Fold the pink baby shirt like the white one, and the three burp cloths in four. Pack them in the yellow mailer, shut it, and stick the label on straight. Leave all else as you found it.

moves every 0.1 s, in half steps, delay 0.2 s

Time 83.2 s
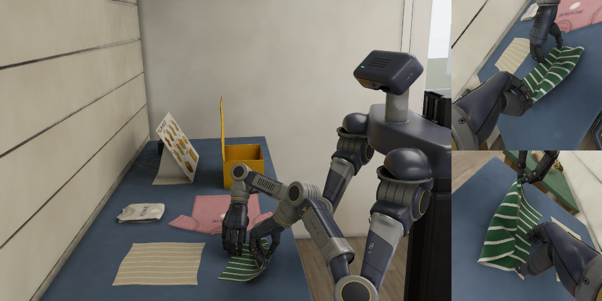C516 R508678572500600499473499404061t515511625i521586626m504589625r487587621l472589609e567644552 L524662528500600500590500455000t515458623i521443625m504444625r487448621l473446609e565646449

Ri500498500m500495500r500494500l500494500
Rt500501500i500498500r500494500l500495500
Rm500497500r500495500l500496500
Rt500500501i500499500m500498500
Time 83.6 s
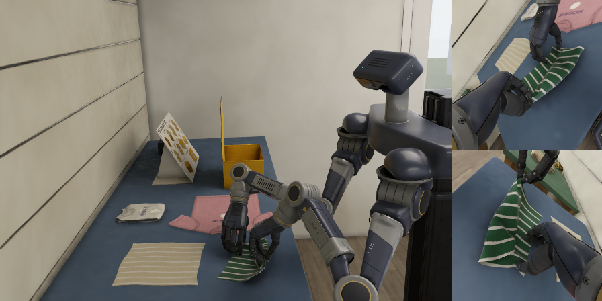C516 R508678572500600499473499404052t515515624i521582626m504583625r487580621l472581609e567644552 L524662528500600500590500455000t515458623i521443625m504444625r487448621l473446609e565646449

Rt501500500m500498500
Rt500498500i500501500m500501500r500502500l500502500
Rt500494500i500503500m500503500r500507500l501504501
Rt500493500i500504500m500504500r500509500l501506500
Rt500492500m500504500l500507500
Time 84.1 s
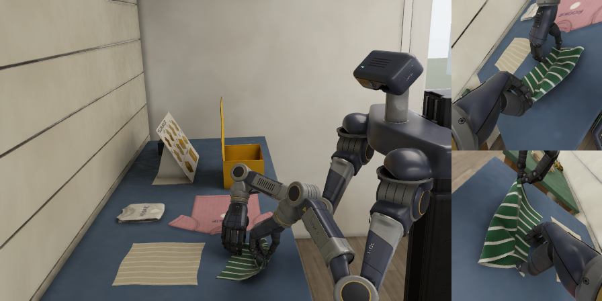C516 R507678571500600499473499404053t515515624i521582626m504583625r487580621l472581610e567644552 L524662528500600500590500455000t515458623i521443625m504444625r487448621l473446609e565646449

Rt500493500l500504499
Rt501494500m500502500l500503500
Rt501495500
Rt501501500r500496500l500497500
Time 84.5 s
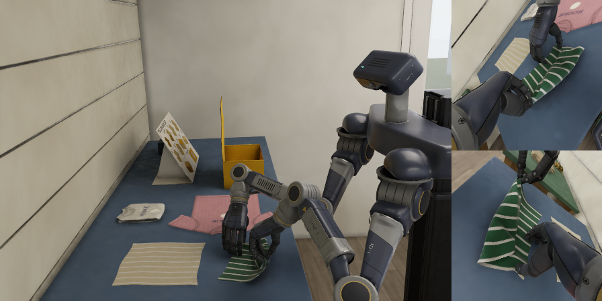C516 R507678571500600499473499404063t515508624i521585626m504586625r487586621l473588609e567644552 L524662528500600500590500455000t515458623i521443625m504444625r487448621l473446609e565646449

Rt501508500i500498500m500498500r500495500l500494500
Rt501514500i500496500m500497500
Rt501516500i500494500m500496500
Rt501514499i500494500m500496500r500498500l500499500
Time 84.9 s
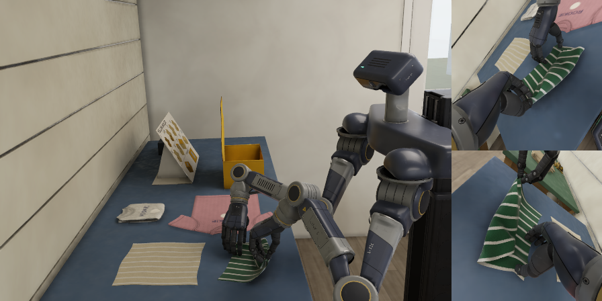C516 R508678572500600499473499404059t515511624i521584626m504585625r487582621l473583609e567644552 L524662528500600500590500455000t515458623i521443625m504444625r487448621l473446609e565646449

Rt501511499i500494500m500495500r500496500l500497500
Rt500509499i500494499m500494500r500494500l500494500
Rt500504500m500495500r500494500l500494500
Ri500496499m500496500r500494500l500495500
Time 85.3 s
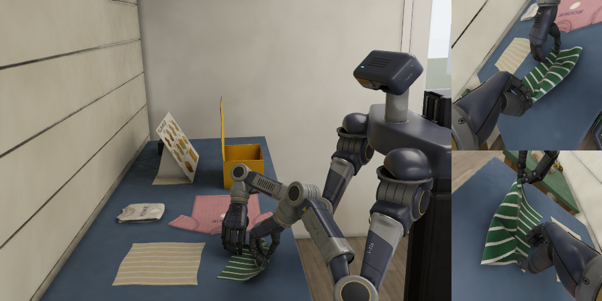C516 R507678571500600499473499404038t516525623i521578626m504580625r487578621l473580609e567644552 L524662528500600500590500455000t515458623i521443625m504444625r487448621l473446609e565646449

Ri500498500m500497500r500495500l500496500
Rt500503500i500497500m500496500r500496500l500496500
Ri500497500
Rt500506499i500495500m500496500r500498500l500498500
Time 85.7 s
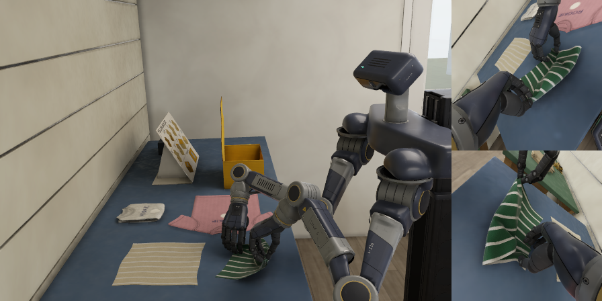C516 R508678571500600499473499404032t516527623i521573625m504575625r487571621l473574609e567644552 L524662528500600500590500455000t515458623i521443625m504444625r487448621l473446609e565646449

Rt500507498i500495499m500496499r500497500l500498500
R501504502498500501500t500507498i500495499m500496499l500497500
Rt500506499i500496500m500497500r500497500l500497500
Ri500497500m500498500
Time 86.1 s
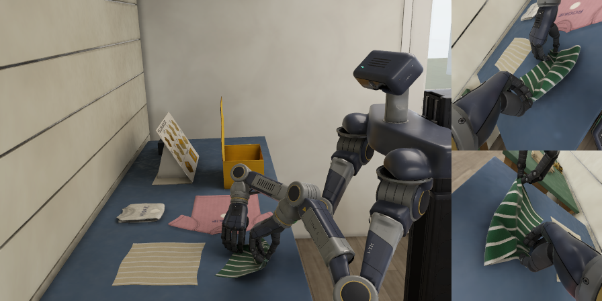C516 R507678571499600498473498404020t516534622i521568624m504570624r487568621l473571609e567645552 L524662528500600500590500455000t515458623i521443625m504444625r487448621l473446609e565646449

Ri500497500m500498500r500498500l500498500
Rt500503500i500496500m500497500r500497500l500497500
hold
R504502505500500500500t500503499m500497500r500498500l500497500
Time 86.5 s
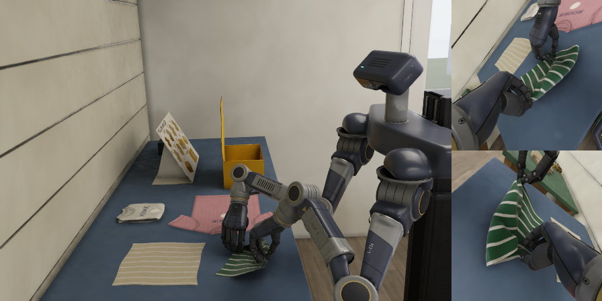C516 R507678571499600498474497404013t516538622i521565624m504567624r487565621l472568609e567644552 L524662528500600500590500455000t515458623i521443625m504444625r487448621l473446609e565646449

Rt500503499i500497499m500497500r500497500l500497500
Rt500503499i500497499
R501502504498500501500
Rl500499500
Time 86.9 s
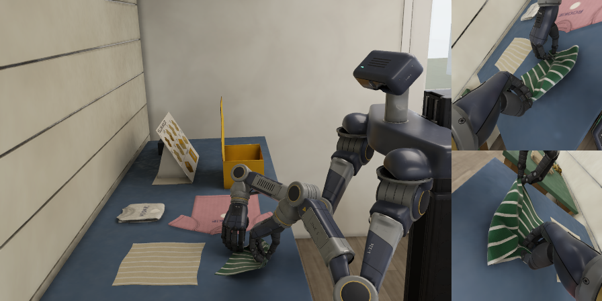C516 R507678572499600497474497404008t516540621i521562624m504564624r487562621l472564609e567645552 L524662528500600500590500455000t515458623i521443625m504444625r487448621l473446609e565646449

Ri500497500m500498500
R503500501497502499500t500503500r500499500
Rl500499500
R503502503498500501500t501504499i500497499r500498500
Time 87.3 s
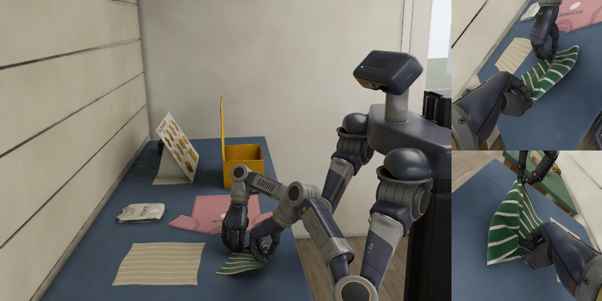C516 R507678572499600496473496404007t515540621i521561624m504563624r488561621l472563609e566644553 L524662528500600500590500455000t515458623i521443625m504444625r487448621l473446609e565646449

Rt501504499m500497500l500498500
Ri500496499r500498500
R501500502
Rt501504499l500499500
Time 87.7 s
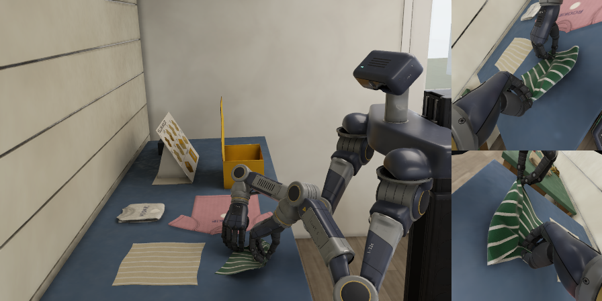C516 R508678572498600495474494404005t515541622i521561624m504562625r488559621l472561609e566645553 L524662528500600500590500455000t515458623i521443625m504444625r487448621l473446609e565646449

R501498502m500498499r500499500l500499500
Rt501505498i500496499
hold
Rt501504499l500499500
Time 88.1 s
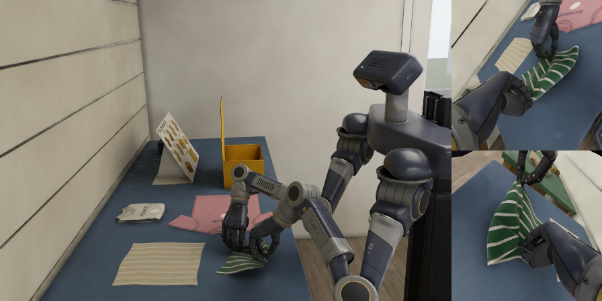C516 R507678572499600495473495404003t515542622i521560624m504561624r488558621l472560609e566644553 L524662528500600500590500455000t515458623i521443625m504444625r487448621l473446609e565646449

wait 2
Rt501504499m500498500r500499500
L504502501
R503498501i499496499 L509510497
R503496501m500498499l500499500 L514516493
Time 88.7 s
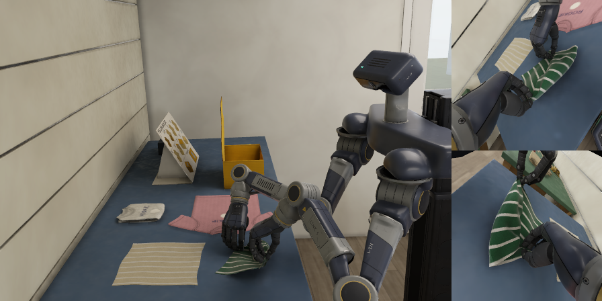C516 R507678572499600495473495404002t515543622i521559624m504561624r488557621l472559609e566644553 L524662528500600500590500455000t515458623i521443625m504444625r487448621l473446609e565646449

R503494501r500499500 L516520492
R503492501t501505498i500496499 L519520493
R501490502 L517520494
R501486502m500498500 L516518492
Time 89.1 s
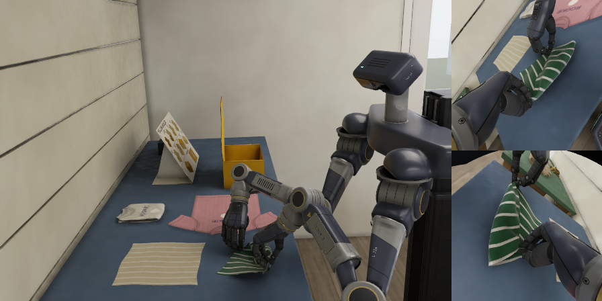C516 R508677572499600495473495404001t515543622i520559624m504560624r488556621l472558609e566644553 L528666526500600500590500455000t515458623i521443625m504444625r487448621l473446609e571650447

R503484501e494484494 L516518492e528508488
R503486501e494482494 L514516493
Rm500498499e497490497 L509510497t501498499i500504499m500501500r500498500l500498500
Lt500506501i500498500m500497500r500492500l500494500
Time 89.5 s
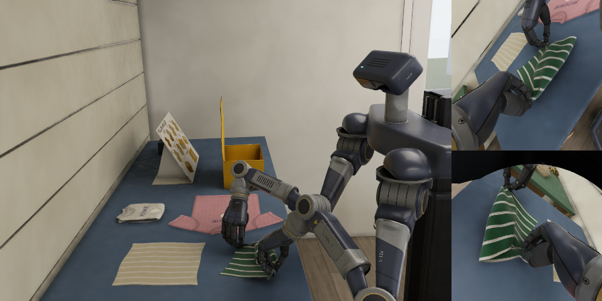C516 R508674572499600495473495404001t515543622i521559624m504559625r488556621l472558609e565641552 L531670524500600500590500456000t515458623i521443625m504443625r487448621l473446609e577652445

Lt500509501i500495500m500495500r500491500l500492500
Lt500509501m500495500r500492500l500493500
L503498501l500495500
Lt500506500i500495500m500495500r500495500l500493500
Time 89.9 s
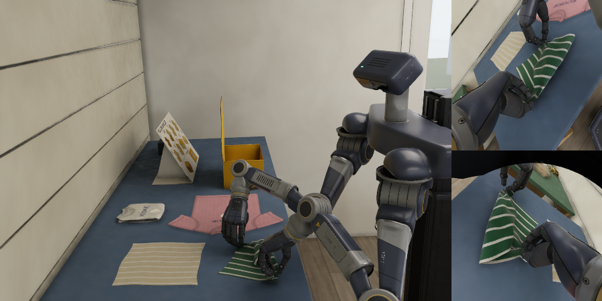C516 R508674572499600495473495404001t515543622i521559624m504559624r488556621l472558609e565641552 L531671524500600500589500455010t515465624i521440625m504440625r487440621l473440609e578652445

Lt500504500r500496500
hold
hold
Lt500504500i500496500m500496500r500496500l500496500
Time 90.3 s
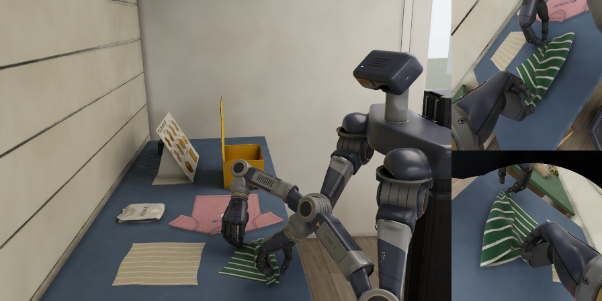C516 R508674572499600495473495404001t515543622i521559624m504559624r488556621l472558609e565641552 L531671524500600500590500455022t515472624i521434625m504434625r487434621l472432609e578652445

hold
hold
hold
L501496502500502500500t500504500i500497500m500497500r500496500l500497500
L496484499500510500500
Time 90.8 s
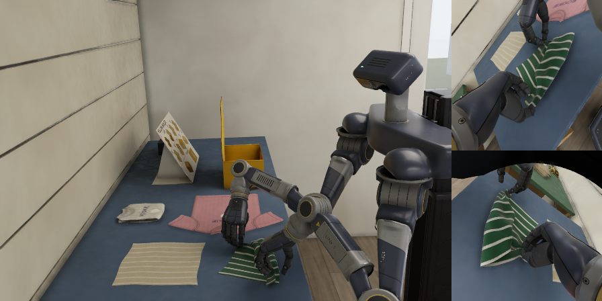C516 R508674572499600495473495404001t515543622i521559624m504559624r488556621l472558609e565641552 L531671524500600500590500455029t515475624i521431625m504431625r487431621l472428609e577652445

L492474496500516500500t500506500i500495500m500495500r500494500l500495500
L490472495500518500500l500496500
L490472495501518502500t500506500i500494500m500494500r500495500l500494500
L490472495501518502500
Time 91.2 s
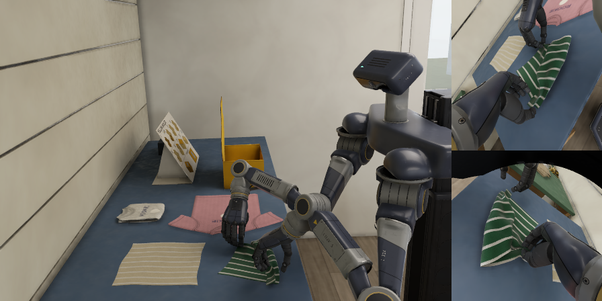C516 R508674572499600495473495404001t515543622i521559624m504559624r488556621l472558609e565641552 L529667523500600500585500447040t515481624i521426625m504426625r487425621l472423609e576649443

L492472494500518500500t500505500i500495500m500495500r500495500l500495500
L490472495500518500500t500504500i500496500m501496500l500496500
L490472497500518500500t500505500i500495500m501495500r500495500l500495500
L490472495500518500500t500505500i500496500m500496500r500496500
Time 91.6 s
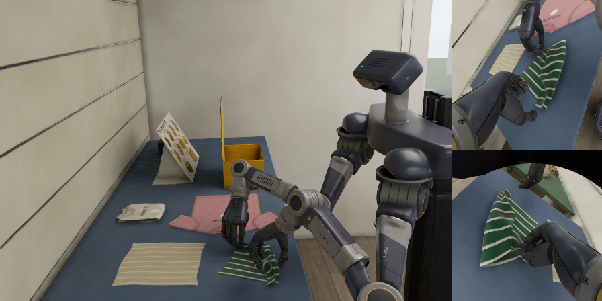C516 R508674572499600495473495404001t515543622i521559624m504559624r488556621l472558609e565641552 L527661522500600500576500435051t515486624i521420625m504420625r487420621l472417609e574645441

L492474496500516500500l500498500
L497484499l500499500
L500496500500502500500
hold
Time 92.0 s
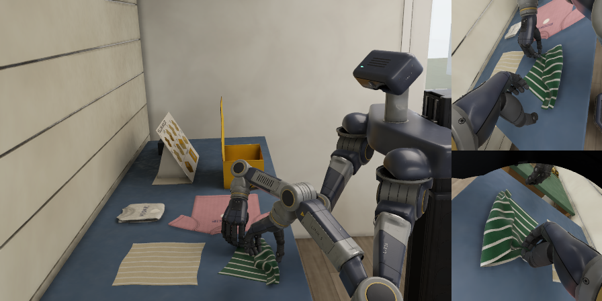C516 R508674572499600495473495404001t515543622i521559624m504559624r488556621l472558609e565641552 L525656521500600500569500428059t515491624i521416625m504416625r487416621l472413609e572642440

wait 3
L503500503
hold
hold
L477508525500492500500i500499500m500499500r500499500l500499500
L452518546500482500500t500505500i500494500m500494500r500494500l500495499e447490529
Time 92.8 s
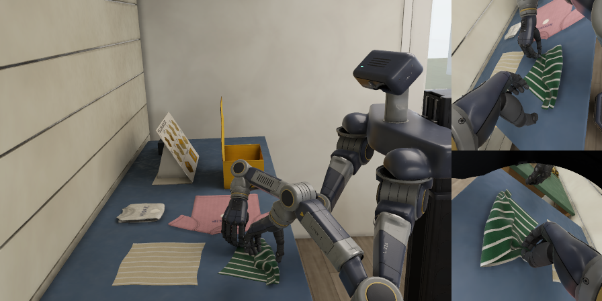C516 R508674572499600495473495404001t515543622i521559624m504559624r488556621l472558609e565641552 L525656521500600500569500428060t515491624i521416625m504416625r487416621l472413609e573642440

L444528553498480501500
L447532550499480503500i500496500m500496500
L452540544501478502500
L457548540501478502500
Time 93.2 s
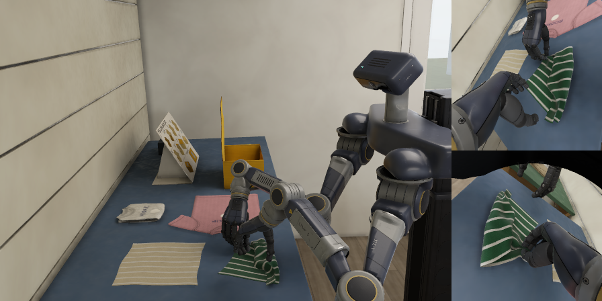C516 R507674572499600495473495404001t515543622i521559624m504559624r488556621l472558609e565641552 L515661530500600500577500436069t515495624i521411625m504411625r487410621l472408608e561641448

L462558532501478504500
L471564525501480502500
L484548514501488502500
L496524506e505508502
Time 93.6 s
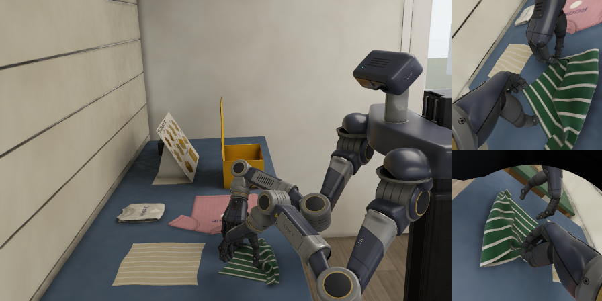C516 R508674572499600495473495404001t515543622i521559624m504559624r488556621l472558609e565641552 L506672537499600500586501450070t515496624i521411625m504411625r487410621l472408608e558647456

L502512499
L502508499
hold
L503504501
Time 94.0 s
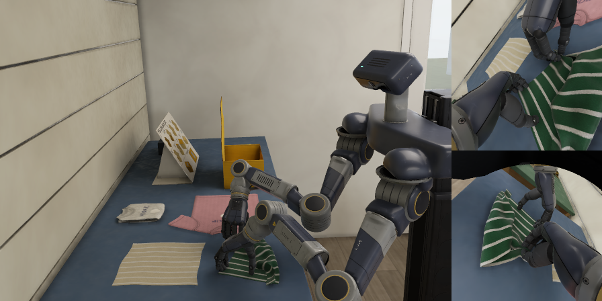C516 R508674572499600495473495404001t515543622i521559624m504559624r488556621l472558609e565641552 L504678539498600501588502452070t515496624i521411625m504411625r487410621l472408608e559648456

Lt501497500i500501500r500504500l501503501
Lt501497501i500503501m500503501r500503500
Lt501495501i500505501m500505501r500504500l500504501
Lt501494500i500502500m500501500r500504500l500505500
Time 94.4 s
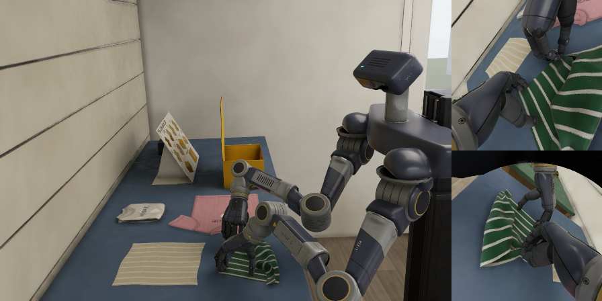C516 R508674572499600495473495404001t515543622i521559624m504559624r488556621l472558609e565641552 L504678539498600500588502452069t514495624i521411625m504411625r487413621l473410609e559648456

Lt501489500i500504500m500501500
Lt501485500i500505500m500502500r500503500
Lt501485500i500507500m500504500r500503500l500501500
Lt501487499i500507500m500505500r500504500l500503500
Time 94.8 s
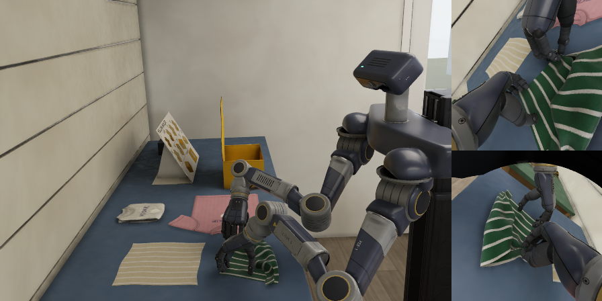C516 R508674572499600495473495404001t515543622i521559624m504559624r488556621l472558609e565641552 L504678539498600500588502452058t515488624i521416626m504413625r487416621l473415609e559648456

Lt501489498i500507499m500506499r500506500l500506500
Li500507499m500506500r500507500l500507500
Lt500495499i500507499m500506500r500507500l500506500
Lt500499500l500505500
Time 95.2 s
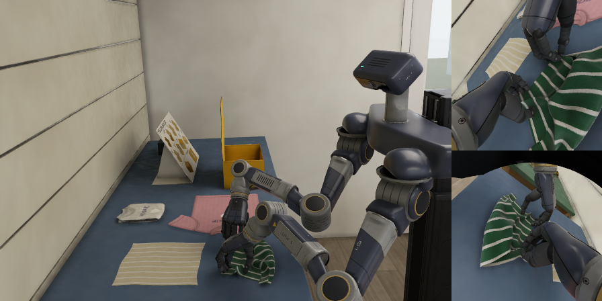C516 R508674572499600495473495404001t515543622i521559624m504559624r488556621l472558609e565641552 L504678539498600501588502452037t516474623i521423625m504420625r487423621l473421609e559648456

Lt500498500i500504500m500503500r500504500l500504500
Lt500497500i499504500m500503500r500503500l500503500
Lt500496500i499504500m500503500r500503500l500503500
L504504499500500500500t500494499i500505499m500504500r500503500
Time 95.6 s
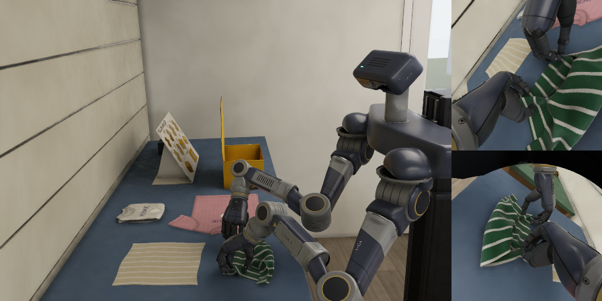C516 R508674572499600495473495404001t515543622i521559624m504559624r488556621l472558609e565641552 L504678539498600501588502452030t516471623i521428625m504425625r487429621l473427609e559648456

Lt500494499i500506499m500504500r500503500l500503500
Lt500495499r500503500l500503500
Lt500496500i500505500m500503500r500503500l500503500
Lt500497500i500504500l500503500
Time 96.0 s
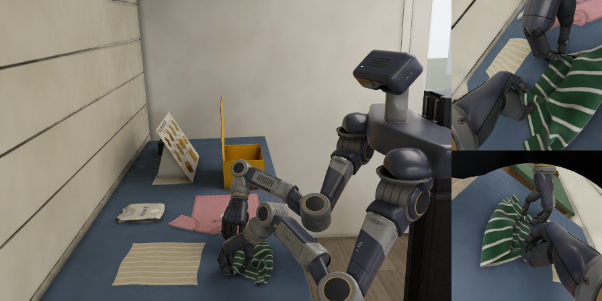C516 R508674572499600495473495404001t515543622i521559625m504560625r488556621l472558609e565641552 L504678539497600501588503452019t516465622i521432624m504430624r487432621l472430609e560649456

Lt500497499i500505499m500502500r500503500l500503500
Lt500497499i500505499m500503500r500503500l500503500
L502504499500500500500
Ri500495499
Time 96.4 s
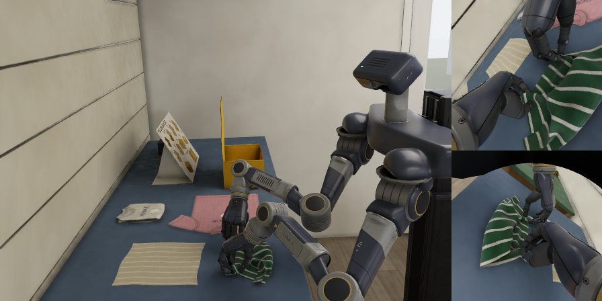C516 R508674572499600495473495404001t515543622i521559625m504560625r488556621l472558609e565641552 L504678539498600501588503452012t516461621i521436624m504433624r487436621l472434609e560649456

Lt500498500i499503500m500501500r500501500l500502500
L504502499498500501500r500501500
Rl500499500 Lr500502500
Rm500497499 L502502499501500502500t500498500i500504500m500501501r500502500l500501500
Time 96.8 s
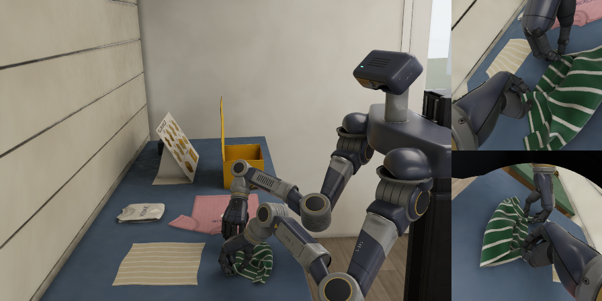C516 R508674572499600495473495404001t515543622i521559625m504560625r488556621l472558609e565641552 L504678539497600502588504452008t516460621i521438624m504436624r487437621l472436609e560649456

Ll500501500
Rr500499500 Lt500498499i500504499m500502500r500502500l500502500
L504504499500500500500t500497499i500504499m500502500r500502500l500502500
Lr500502500l500502500
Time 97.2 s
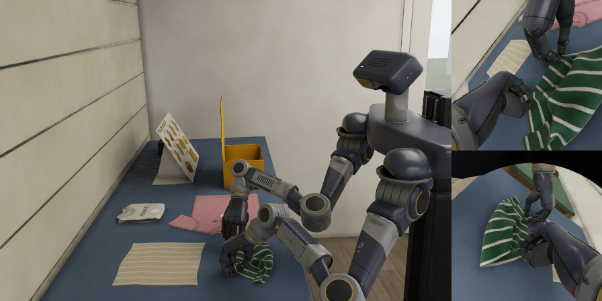C516 R508674572499600495473495404001t515543622i521559625m504560625r488556621l472557609e565641552 L504678539495600503588505452006t516459621i521439625m504437624r487439621l472437609e561649456

L502502499
L502502499498498501500m500501500
Lt500498500i500504499r500501500l500501500
L502500499m500501500
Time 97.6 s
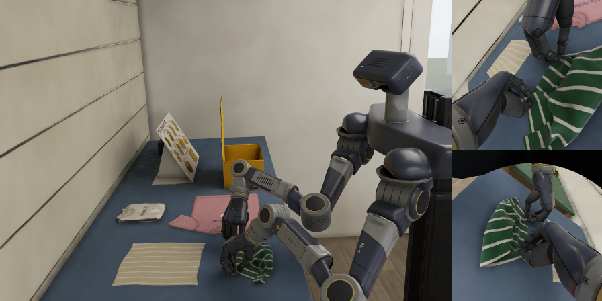C516 R508674572499600495473495404001t515543622i521559625m504560625r488555621l472557609e565641552 L504678539495600503588506452003t516457621i521440624m504438624r487441621l472439609e561650456

L502498499t500497500m500502500
Rt501506498 L502498499t500497499r500501500l500501500
L502496499t500496499i499504499
L503494501m500502500r500502500l500502500
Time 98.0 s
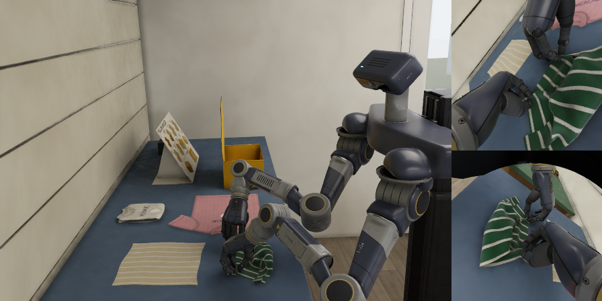C516 R508674572499600495473495404001t515543622i521558625m504559624r488555621l472557609e565641552 L504678539495600502588506453002t516457622i521441624m504440624r487442621l472440609e561650456

L501492502r500501500
L501486502t500496499i500505499r500501500
L503482501r500501500
L503486501t501495498m500502499l501501500
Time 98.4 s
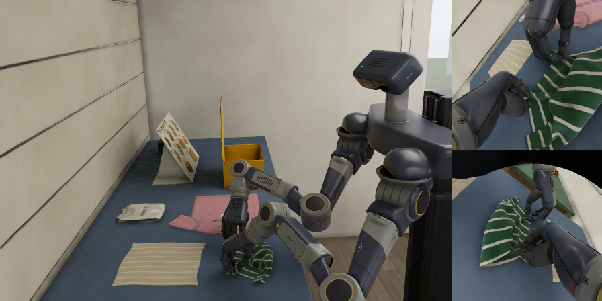C516 R508674572499600495473495404001t515543622i521558625m504559624r488555621l472557609e565641552 L504676539495600502588506453001t516457622i521442624m504441625r487444621l472442609e560649456

Li500505498r500501500
Lr500501500
hold
hold
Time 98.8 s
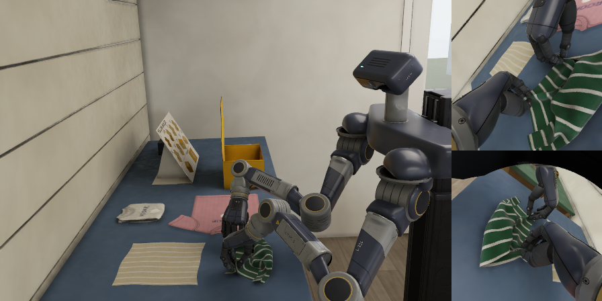C516 R508674572499600495473495404001t515543622i521558625m504559624r488555621l472557609e565641552 L504674539495600502588506453000t516456622i521442624m504442624r487445621l473443609e560648456

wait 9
R499476503499504504500e494482494 L500480500
R496452506500508506500e491466486 L497462497499498498500
R496444506501510508500e491460486 L495454498499496498500
R494446506501510508500e494464487 L495454498499496498500
R493446504501510508500e492466490 L495454498499496498500
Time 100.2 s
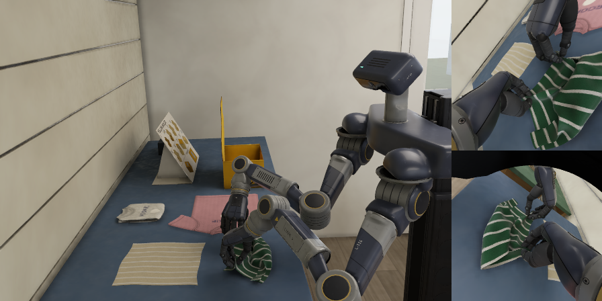C516 R507667572495600495470494405001t515543622i521558625m504559624r488555621l472557609e564635549 L503669538496600502589505454000t516456622i521442624m504442624r487445621l473443609e557645456

R493444504501510508500e494466489 L494456496
R496444506503510508500e494458489 L494456496499496498500
R496444506503510508500e499448484 L495454498
R495446504501510508500e499444485 L495454498497496499500
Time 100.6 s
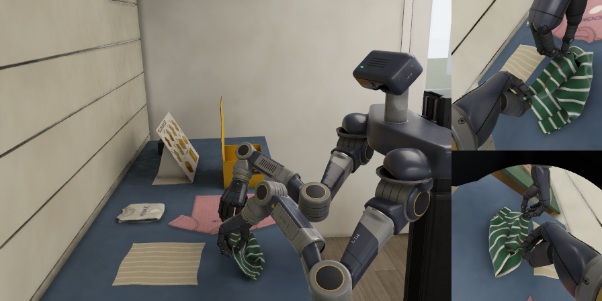C516 R504656573489599496463492407001t515543622i521558625m504559624r488555621l472557609e563627546 L502660537497600502590504456000t516456622i521442624m504442624r487445621l473443609e552639457

R493446504501510508500e499444490 L495454498
R494446506501510508500e502442489 L495456498500496500500
R496446506501510508500e504440492 L496456495499496498500
R496444506501510508500e508442491 L496456495e491480503
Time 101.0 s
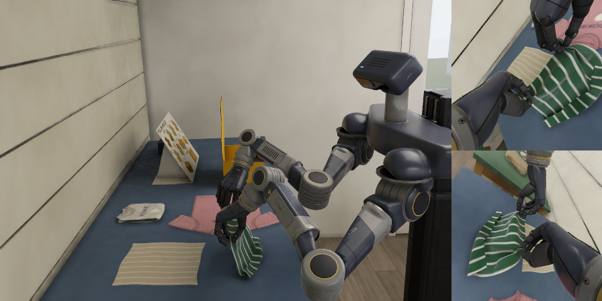C516 R502644574483598498457491410001t515543622i521558625m504559625r488555621l472557609e563615543 L500650536498600501591502458000t516457622i521442624m504442624r487445621l473443609e548632458

R494444506501510508500e510442492 L495456498497496499500e484466503
R494446506503510508500e513446494 L495456498
R494444506503510508500e511456496 L494454496499496498500
R494444506501510508500 L494454496499496498500
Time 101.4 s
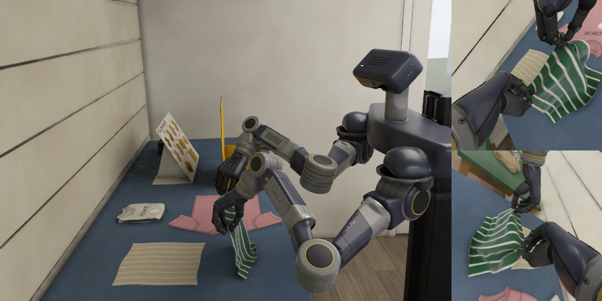C516 R501633575477597500451489413002t515543622i521559625m504560625r488555621l472557609e565605542 L499642535499600501592501461000t516457622i521442624m504442624r487445621l473443609e546627459

R496450506501510508500 L496460495
R498468505 L499476496498498501500i499505499
Ri499493498m500499500
L501498502
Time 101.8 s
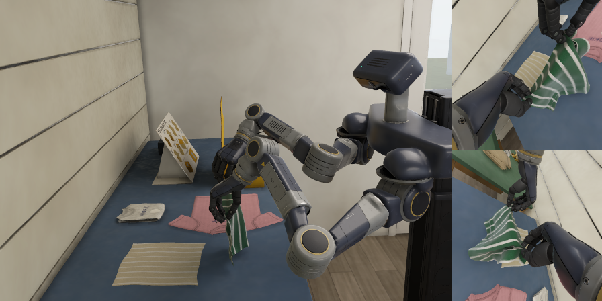C516 R499621576471596503445486417000t516545621i521560625m504557624r488555621l472557609e567597541 L498631534500600500593500463000t516457622i521442624m504442624r487445621l473443609e543620460

Rl501499500
Rt499495504i500498501m500498502r500496500l501495500
Rl500496500
Rt500497503i500496501m500496501l500497500
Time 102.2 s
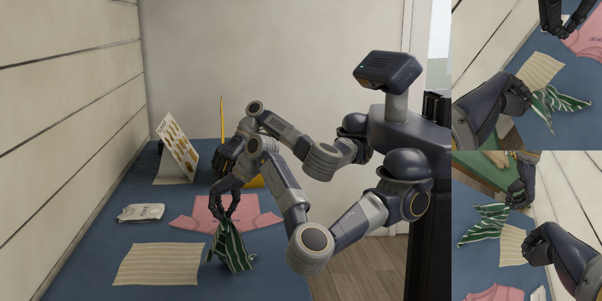C516 R499620576471596503445486417000t516546621i521556625m504557624r488555621l472557609e567597541 L498631534500600500593500463000t515457622i521442625m504442624r487445621l473443609e543620460

Ri500496500
Rt501506498i500496499m500498499
Rt501512496i500494497m500497498
Rt501515495i500493497m500496498
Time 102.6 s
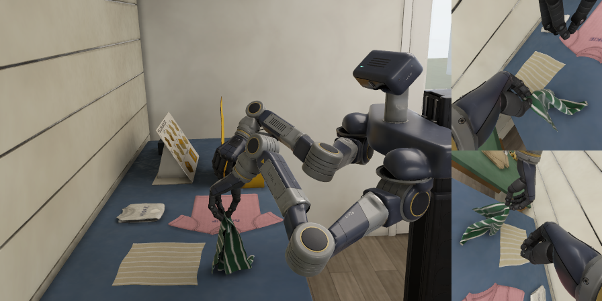C516 R499620576471596503445486417000t515541625i521553626m504553626r488551621l472553609e567597541 L498631534500600500593500463000t515457622i521442625m504442624r487445621l473443609e543620460

Rt501508497i500495498m500498499
Rt501503499i499497499m500499500
Rt501502499i499497499
hold
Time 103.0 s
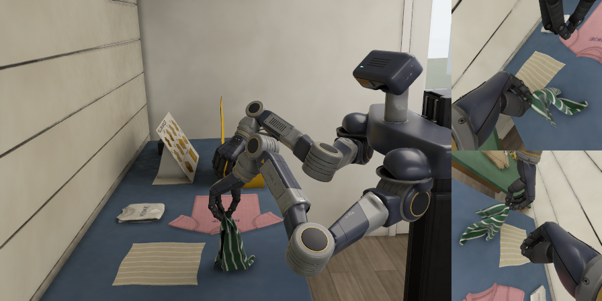C516 R499620576471596503445486417000t515545624i522554626m504552625r488551621l472553609e567597541 L498631534500600500593500463000t515457622i521442625m504442624r487445621l473443609e543620460

hold
hold
hold
hold
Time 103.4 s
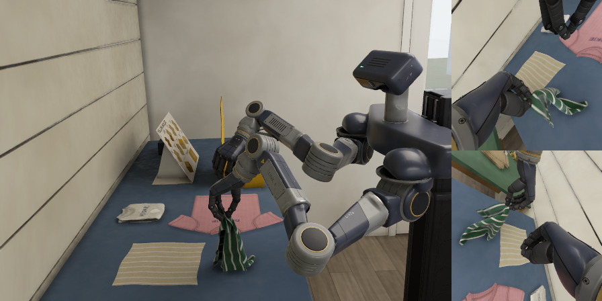C516 R499620576471596503445486417000t515544624i521554626m504552625r488551621l472553609e567597541 L498631534500600500593500463000t515457622i521442625m504442624r487445621l473443609e543620460

hold
hold
Ri500497499
hold
